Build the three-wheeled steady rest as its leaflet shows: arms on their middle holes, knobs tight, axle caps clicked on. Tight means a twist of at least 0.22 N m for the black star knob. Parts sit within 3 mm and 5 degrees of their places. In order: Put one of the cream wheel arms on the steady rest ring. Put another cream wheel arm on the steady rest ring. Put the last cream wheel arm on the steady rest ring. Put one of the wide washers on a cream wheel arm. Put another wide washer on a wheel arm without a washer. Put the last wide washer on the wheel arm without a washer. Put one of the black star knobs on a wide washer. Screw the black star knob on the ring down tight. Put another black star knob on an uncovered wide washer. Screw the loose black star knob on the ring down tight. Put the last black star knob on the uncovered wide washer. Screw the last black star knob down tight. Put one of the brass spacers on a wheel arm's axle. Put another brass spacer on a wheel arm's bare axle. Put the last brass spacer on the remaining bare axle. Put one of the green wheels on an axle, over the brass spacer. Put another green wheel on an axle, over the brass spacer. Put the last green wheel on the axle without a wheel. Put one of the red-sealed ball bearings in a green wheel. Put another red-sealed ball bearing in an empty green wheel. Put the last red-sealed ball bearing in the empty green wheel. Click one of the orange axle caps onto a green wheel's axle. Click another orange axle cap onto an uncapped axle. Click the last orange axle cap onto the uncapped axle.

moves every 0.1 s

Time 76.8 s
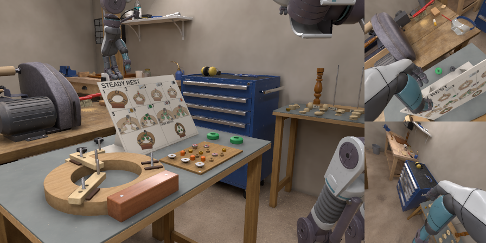C514 R633452628500600500496500600119t521486652i530630654m506630655e736448606 L440522530538588470568452445049t522477653i534407655m509407655e522393548

L506517493t500498500i500501500m500501500
L506518494t500495499i500502499m500503499
L507517495t500499500i500502500m500502500
L506514496t500496500i500505500m500505500
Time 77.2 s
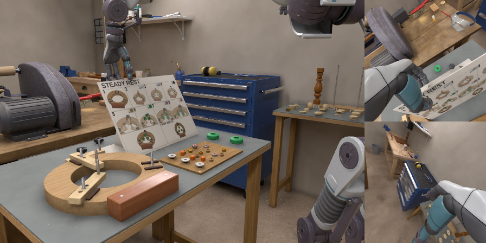C514 R632452628500600500496500600119t521486652i530630654m506630655e736448606 L442528527538587470568452445044t522474653i534409654m509409654e520394546

L505510496t500493500i500508500m500508500
L503506497t500496500i500505500m500505500
Lt500496500i500505500m500505500
L500501500t500497500i500504500m500504500
